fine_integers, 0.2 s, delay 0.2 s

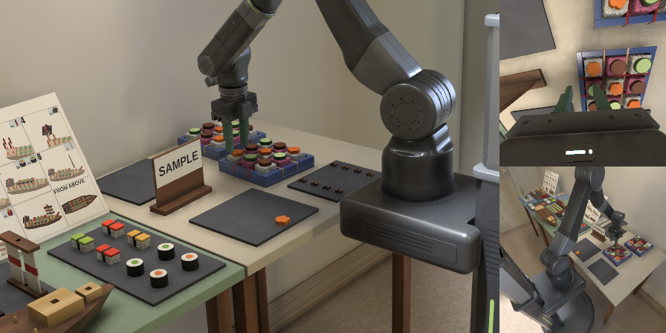R 560 6 85, 1 0 -100, -6 -100 0, 38. Base. Camera -763 1358 800, 64 -67 -38, -74 -67 -6
55997,622,8548,31379,-1003,83,3827,0,0,0

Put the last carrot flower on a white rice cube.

45859,6341,7923,31409,-1483,21,3827,3,3,5
